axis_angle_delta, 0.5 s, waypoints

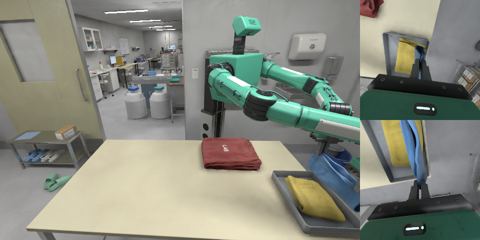R 767 -282 193, 0 0 -100, 71 71 0, 7. L 620 -136 197, 1 -1 -100, 71 70 0, 6. Base. Camera 687 -1029 679, -70 58 -42, 65 76 -4

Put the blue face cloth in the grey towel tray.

right position: 0.0 1.2 -6.3; rotation: 0.66 -0.75 -0.02 3.3; gripper: 0.6
left position: 0.2 1.2 -6.1; rotation: 0.70 -0.71 -0.02 3.5; gripper: 0.7
base: 0.0 0.0 0.0
